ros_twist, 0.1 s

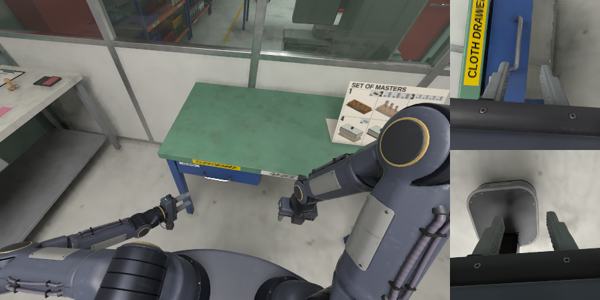R 332 -173 897, 1 0 -100, 0 -100 0, 54. L 393 247 783, 75 -57 -34, -42 -1 -91, 40. Base. Head 10 50. Camera 48 15 1585, 63 11 -77, 17 -98 0

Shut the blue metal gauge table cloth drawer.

finished: true
